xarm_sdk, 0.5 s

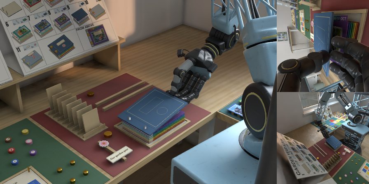R 472 -62 98, -5 89 -46, 4 -46 -89, 0, tips 0 2 170, 30 25 177, 0 25 177, -30 25 177. Camera -335 735 747, 68 -54 -50, -62 -78 0
arm.set_servo_cartesian([471.7, -61.6, 98.2, -117.4, -0.5, 3.7])
arm.set_gripper_position(0)
arm.move_thumb(0.0, 1.8, 169.9)
arm.move_index(30.3, 24.8, 176.6)
arm.move_middle(0.0, 25.1, 176.9)
arm.move_ring(-30.3, 25.5, 176.9)

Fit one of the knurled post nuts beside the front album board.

arm.set_servo_cartesian([457.1, 1.7, 132.6, -126.6, -15.9, 26.2])
arm.set_gripper_position(202)
arm.move_thumb(0.0, -25.5, 174.7)
arm.move_index(30.3, 39.2, 177.7)
arm.move_middle(0.0, 39.0, 178.0)
arm.move_ring(-30.3, 39.3, 177.9)
